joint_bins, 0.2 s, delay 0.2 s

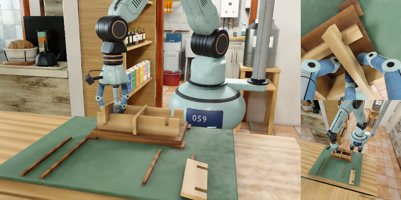R joints 33 28 106 4 42 114, 401 -263 76, 0 0 -100, -86 -50 0, 17, tips 0 -15 144, 18 10 147, -12 6 144. Torso joints 314. Base. Camera 1211 52 358, -93 -23 -27, -24 97 0

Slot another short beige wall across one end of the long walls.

128 128 128 128 128 128 47 128 128 128 128 128 128 128 128 128 128 128 128 128
